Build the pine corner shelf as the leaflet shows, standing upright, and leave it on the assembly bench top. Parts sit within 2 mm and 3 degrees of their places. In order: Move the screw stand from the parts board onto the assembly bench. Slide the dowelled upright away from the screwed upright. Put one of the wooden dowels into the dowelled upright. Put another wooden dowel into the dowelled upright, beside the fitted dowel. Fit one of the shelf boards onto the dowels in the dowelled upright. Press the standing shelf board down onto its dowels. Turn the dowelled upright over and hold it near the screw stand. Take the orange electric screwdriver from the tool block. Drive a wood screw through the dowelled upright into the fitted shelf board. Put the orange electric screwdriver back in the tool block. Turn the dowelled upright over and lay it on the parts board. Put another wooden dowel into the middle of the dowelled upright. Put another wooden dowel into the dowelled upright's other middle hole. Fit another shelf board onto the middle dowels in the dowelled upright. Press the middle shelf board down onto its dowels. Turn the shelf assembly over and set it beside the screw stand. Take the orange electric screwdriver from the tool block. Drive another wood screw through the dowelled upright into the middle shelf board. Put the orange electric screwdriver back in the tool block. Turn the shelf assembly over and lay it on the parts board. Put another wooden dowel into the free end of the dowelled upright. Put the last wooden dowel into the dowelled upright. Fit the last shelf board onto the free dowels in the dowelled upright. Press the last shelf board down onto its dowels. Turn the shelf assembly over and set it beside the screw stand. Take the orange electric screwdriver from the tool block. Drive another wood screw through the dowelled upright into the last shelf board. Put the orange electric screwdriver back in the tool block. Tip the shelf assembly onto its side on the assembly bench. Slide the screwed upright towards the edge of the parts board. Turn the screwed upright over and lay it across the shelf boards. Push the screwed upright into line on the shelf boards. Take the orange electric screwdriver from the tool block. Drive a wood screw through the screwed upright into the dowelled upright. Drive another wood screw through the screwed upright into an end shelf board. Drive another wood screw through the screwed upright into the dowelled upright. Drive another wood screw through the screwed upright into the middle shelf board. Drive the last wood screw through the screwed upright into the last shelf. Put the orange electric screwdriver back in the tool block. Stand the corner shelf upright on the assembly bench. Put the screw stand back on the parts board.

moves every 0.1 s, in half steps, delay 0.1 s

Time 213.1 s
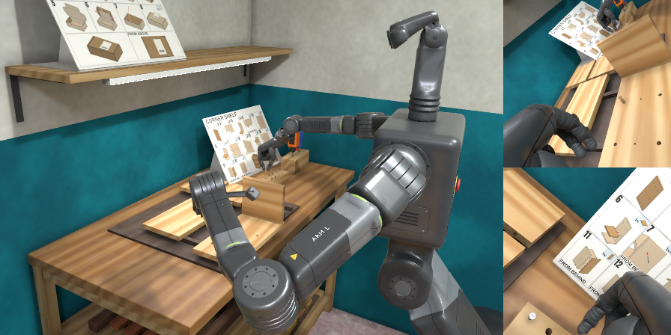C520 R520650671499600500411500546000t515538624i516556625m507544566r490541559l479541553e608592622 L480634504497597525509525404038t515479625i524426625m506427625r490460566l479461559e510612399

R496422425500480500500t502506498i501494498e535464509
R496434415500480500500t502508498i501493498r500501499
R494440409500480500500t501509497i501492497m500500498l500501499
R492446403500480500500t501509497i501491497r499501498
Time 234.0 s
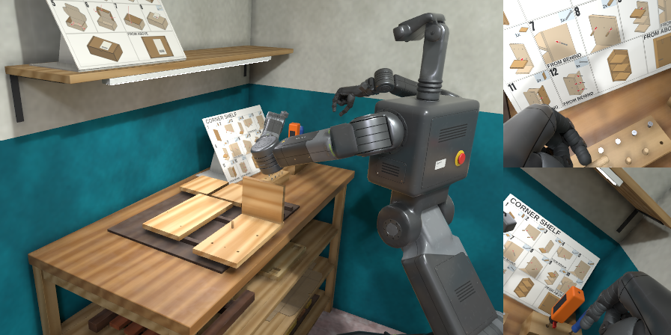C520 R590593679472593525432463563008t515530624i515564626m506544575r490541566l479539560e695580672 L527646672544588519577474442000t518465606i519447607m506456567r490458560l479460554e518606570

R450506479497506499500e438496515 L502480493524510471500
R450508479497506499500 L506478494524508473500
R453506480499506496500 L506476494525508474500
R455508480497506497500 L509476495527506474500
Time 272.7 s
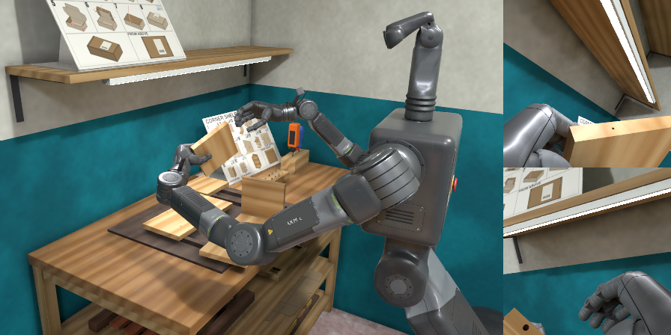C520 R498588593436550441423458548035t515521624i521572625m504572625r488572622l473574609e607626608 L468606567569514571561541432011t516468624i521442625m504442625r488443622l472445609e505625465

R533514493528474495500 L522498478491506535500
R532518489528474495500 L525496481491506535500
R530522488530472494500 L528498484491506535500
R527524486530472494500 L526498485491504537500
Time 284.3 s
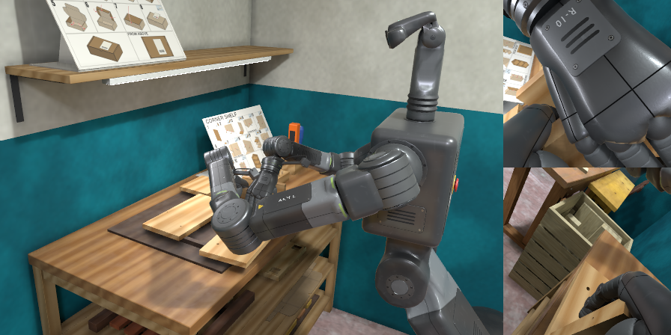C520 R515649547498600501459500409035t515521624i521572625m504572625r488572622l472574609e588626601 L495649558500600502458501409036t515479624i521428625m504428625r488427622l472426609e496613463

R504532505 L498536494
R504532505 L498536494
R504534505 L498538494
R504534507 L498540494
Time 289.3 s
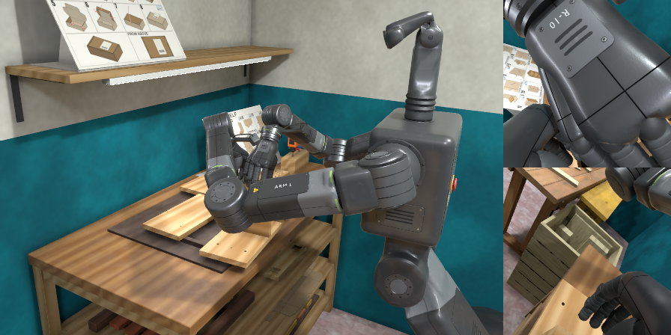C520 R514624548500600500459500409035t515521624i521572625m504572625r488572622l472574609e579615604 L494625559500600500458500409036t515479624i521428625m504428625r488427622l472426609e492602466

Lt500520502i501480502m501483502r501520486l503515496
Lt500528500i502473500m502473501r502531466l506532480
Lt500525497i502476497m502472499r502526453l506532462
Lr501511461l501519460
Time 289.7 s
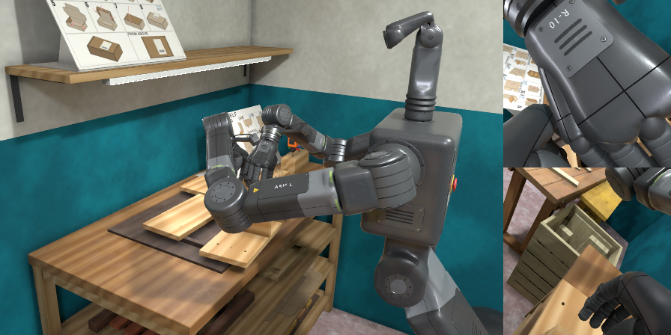C520 R514624548500600500459500409035t515521624i521572625m504572625r488572622l472574609e579615604 L494625559500600500458500409072t515497627i522408628m505412627r489448607l477442604e492602466

Lr501502478l502505473
Ll501500487
Lr500500498
Ri500502500 Lr500500498l500499497
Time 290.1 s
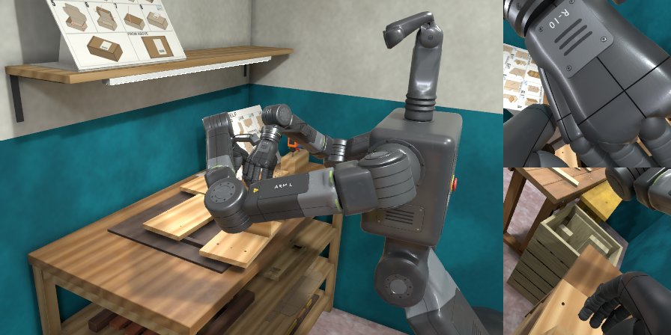C520 R514625548500600500459500409035t515521624i521572625m504572625r488572622l472574609e579615604 L494625559500600500458500409096t515512623i523395625m506394626r490460568l478462563e492602466

Rt500493502i501509502m501505501r500496498l500499500
Rt500482502i502521502m501516502r501480487l502487497 Lr500500499
Rt500472500i502525500m502527501r502468466l506471484
Rt500474497i502522497m502528499r502473456l507466461
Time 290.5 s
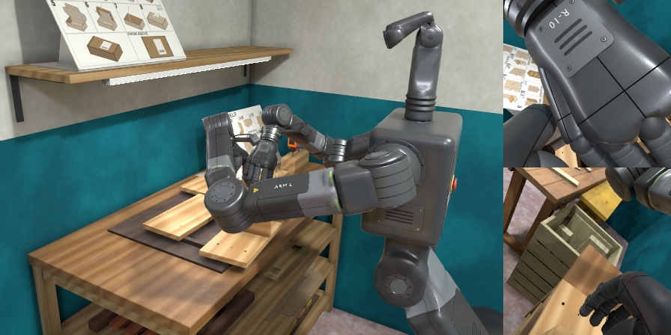C520 R514625548500600500459500409050t515514626i522581627m504577626r488565618l473571609e579615604 L494625559500600500458500409096t515512623i523395625m506394626r490460566l478461560e492602466

Rt500483497i501515497m502520498r501489463l504479459
Rr501498480l500495470
Rr500501490l500501486
Rm500501500r500501496
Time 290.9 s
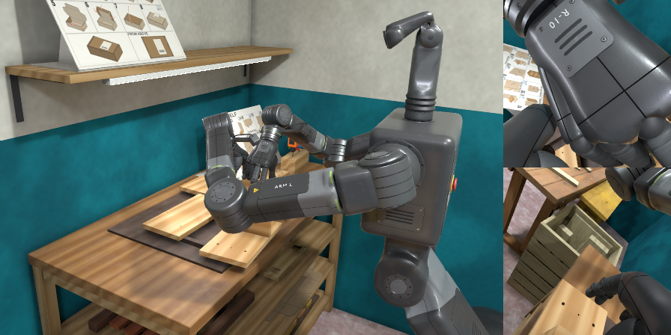C520 R514625548500600500459500409096t515488623i524605624m506606625r490540571l479539566e579615604 L494625559500600500458500409096t515512623i523395625m506394626r490460566l478461560e492602466

Rr500501497
Rt500501500i500496501m500498500 Lt500496501i500501500m500501499
Rt500506501i500490501m500493500r500500499l500500499 L498498494500492500500t500489502i500507501m500506500
Rt500511501i500486501m500488500 L492496488499484498500t500484501i500512500m500512500
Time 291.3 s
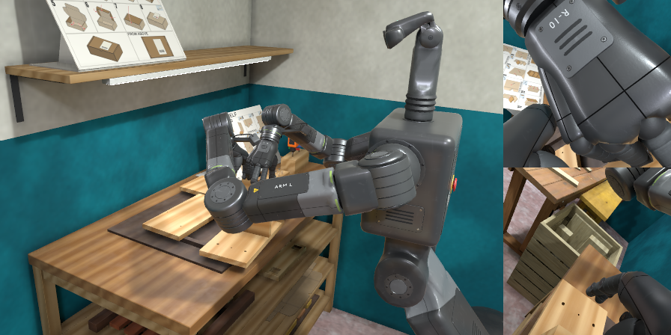C520 R514625548500600500459500409096t515488623i524605624m507606625r490540567l479539560e579615604 L494625559500600500458500409096t515511623i523396625m506394625r490460566l478461560e492602466

Rt500515501i500488500m500488500 L487494479501474496500m500513500e492500469
Rt500513500i500489500m500488500 L483494474501468496500t500490500m500512500
R498496501500508500500t500512500i500488500m500488500 L483494470501464496500t500490500i501505499m500512500
R494496506500516500500t500513500i500488500m500488500 L483492470500462494500t500486500i500511500m500512500
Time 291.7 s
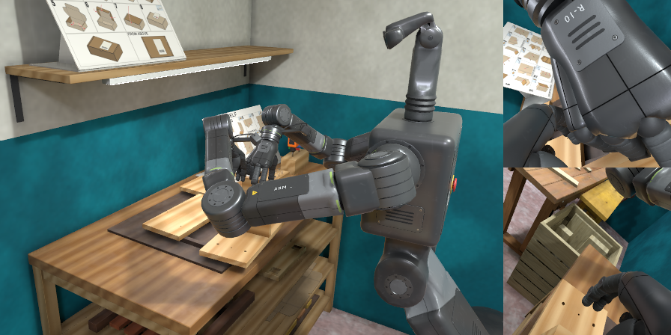C520 R514625548500600500459500409072t515503624i523589625m507592625r490540566l479539559e579615604 L492624555502600501474501403072t515495624i523409625m506408625r490460566l478461560e491602460

R489496512499526498500t500513500i500488500m500488500 L481492470502462493500t500488500i500513500m500512500
R484494516499532498500t500510500i500495500m500489500 L480492471502462495500i500512500m500511500
R482492517499536498500t500503500i500496500m500495500 L482492472501462496500t500498500i500505500m500505500
R483492518499538498500t500502500m500496500 L481492470500460494500t500498500i500505500m500504500
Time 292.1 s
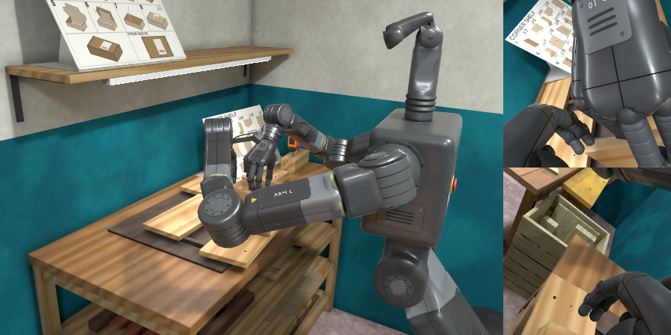C520 R512624551501600499444500417043t515518624i523575625m506577625r490540566l479539559e580615604 L488623549506600503502503400044t515481625i524422625m506423625r490460566l478461560e490604452

R483494518499538498500t500505499i500496499m500497499r500500499 L481492470500462494500t501494499m500503499l501500499
R482494517499538498500t500499500i500499500m500499500r500500499 L481494470500462494500t500501500i500501500m500501500l501500500
R482492517499538498500t500504500i500497500m500498500 L484492472500462494500t500501500i500501500
R483492518500540500500t500499500i500501500m500500501r500500501 L484492472501462496500t500502500
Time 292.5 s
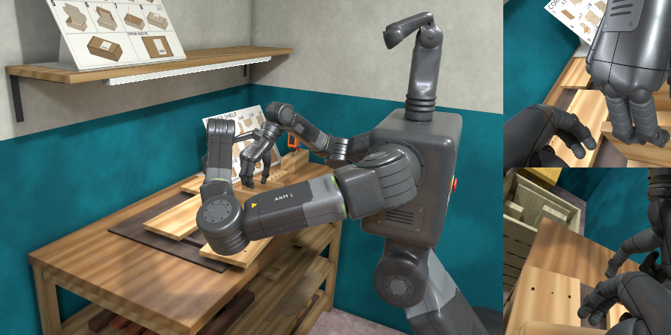C520 R508623555502600498423501436036t515521624i523572625m506573625r490540566l479539559e581614605 L484622544510599505530502405036t515478624i523426625m506427625r490460566l479461560e490604445

R483492518500540500500i500501500 L484492472501462496500
R483494518497538499500t500499500 L481494470500462494500
R482494517497538499500 L481494470500462494500
R483492518499538498500 L481494470500460494500
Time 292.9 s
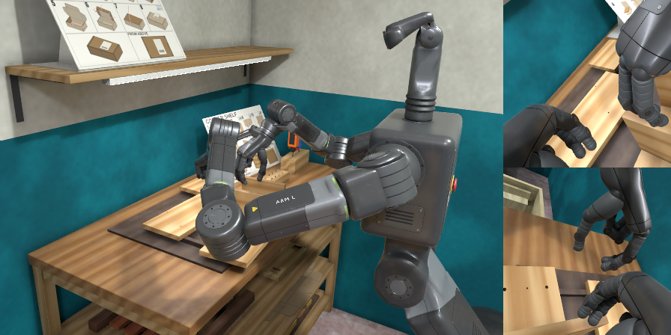C520 R504622559502600496408501460037t515520624i523573625m506573626r490540566l479539559e581614605 L480621538512599509555501417038t515480624i523427625m506427625r490460566l479461560e490604441

R483492518499538498500 L484492472500462494500
R483492518499538498500 L484492472500462494500
R483494518499538498500 L482498472498462494500
R483492518499540498500 L482508472497462491500
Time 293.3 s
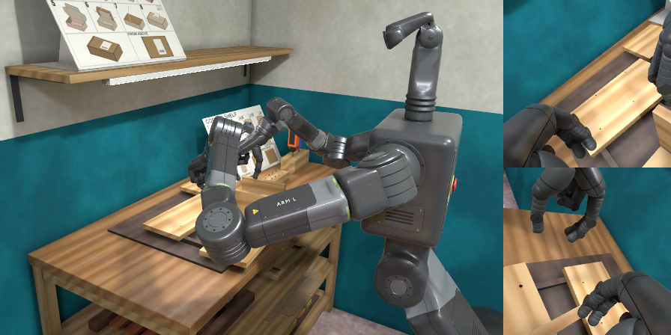C520 R500621563503600495401502487038t515520624i523573625m506573626r490540567l479539559e579613605 L476620532514598513576498435038t515480624i523427625m506427625r490460566l479461560e491604438

R482492517499538498500 L482526479494468483500e502500499
R483492518499538498500 L482544483490474476500
R483500518499538496500 L484564491486484471500
R483510518497538492500 L491576499485492467500
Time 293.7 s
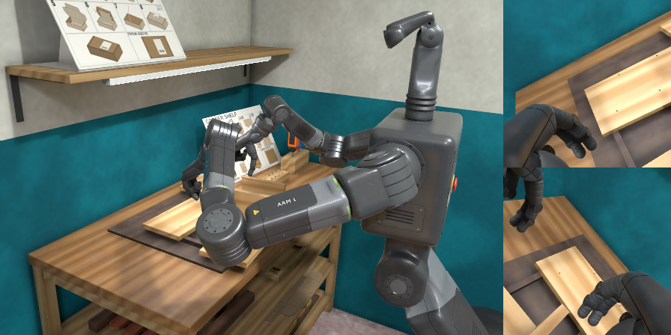C520 R496619567503600493401504515038t515520624i523573625m506573626r490540567l479539559e575611603 L471625527522597513589486456038t515480624i523427625m506427625r490460566l479461560e491605437

R482526517495532485500 L492578503485498467500
R484544514492526477500 L493576504485500469500
R485564512490518470500 L494566502486500473500
R488576508487508468500 L496550501489500480500
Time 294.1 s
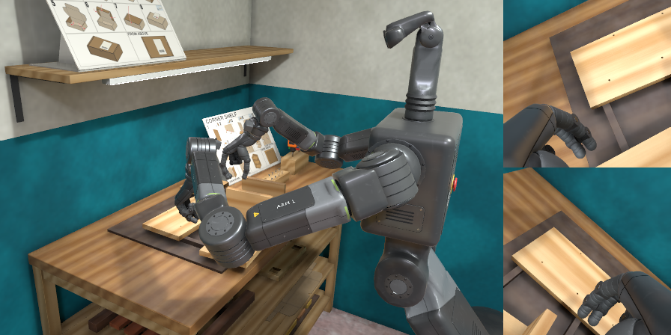C520 R492625570511599487409515538038t515520624i523573625m506573626r490540567l479539559e571611599 L470641527544590503583460462038t515480624i523427625m506427625r490460566l479461560e492609443

R491580505485502467500 L498528501494500489500
R495576504485500469500 L500510500499500496500
R496564501489498474500
R496548501492500482500
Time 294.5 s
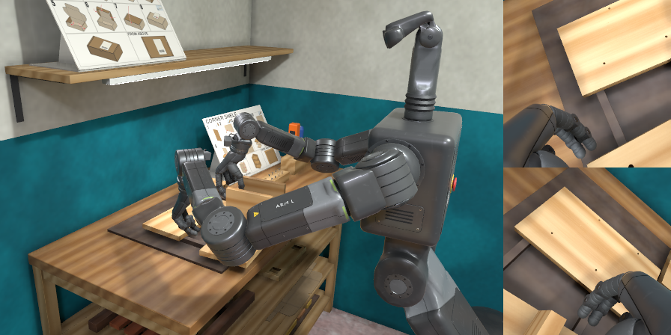C520 R490641571534591477417541538038t515520624i523573625m506573626r490540567l479539559e566613593 L470649527553585499579450464038t515480624i523427625m506427625r490460566l479461560e493611447

R499528503494500489500
R501512502
hold
hold
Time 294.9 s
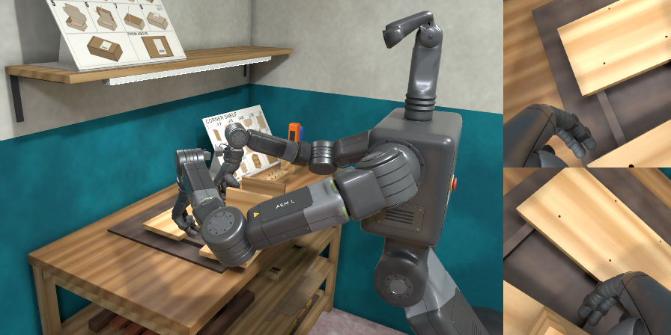C520 R490649571543586473421550536038t515520624i523573625m506573626r490540567l479539559e564614591 L469649527553585499579450464038t515480624i523427625m506427625r490460566l479461560e493611447

hold
hold
L503496501
R503494501
L503496501
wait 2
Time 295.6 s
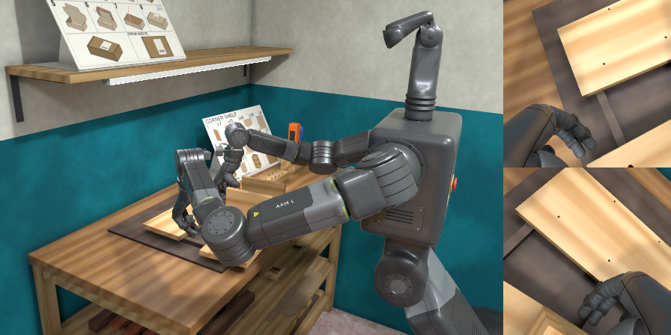C520 R490648572542586473421550536038t515520624i523573625m506573626r490540567l479539559e564613591 L470648527553585499579450464038t515480624i523427625m506427625r490460566l479461560e493610447

R502520499498500494500 L502520499498500494500
R504544499495500487500 L502542499494500489500
R504558499492500484500e487500487 L503556501493500486500
R504556499493500486500e487492492 L503556501493500486500
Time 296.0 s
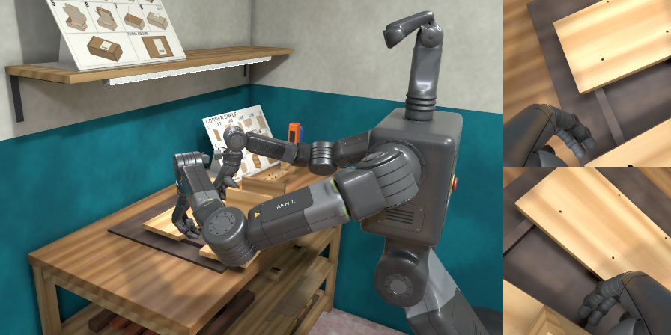C520 R490653572546584472424554535038t515520624i523573625m506573626r490540567l479539559e563614589 L470653527556583497577446465038t515480624i523427625m506427625r490460566l479461560e494612448

R506552500494500487500e490496489 L508554497493500486500
R513546495494500489500 L515546495494500487500
R526530489497500492500 L526530489497500492500
R533512485 L531512485
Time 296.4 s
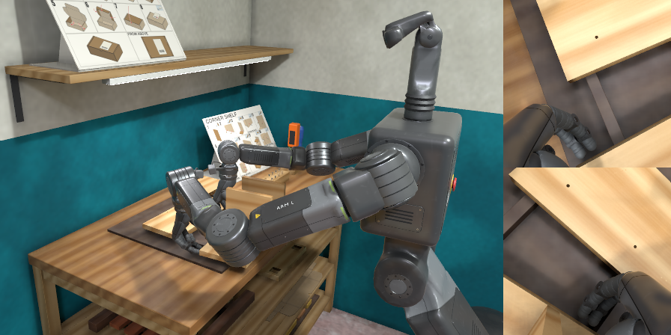C520 R492664571555577467430563532038t515520624i523573625m506573626r490540567l479539559e561614587 L471664527565576493570437468038t515480624i523427625m506427625r490460566l479461560e495615453

R526502489m500501500 L525502487
Lm500499500
Rm500502500
Ri500498500 Lm500498501
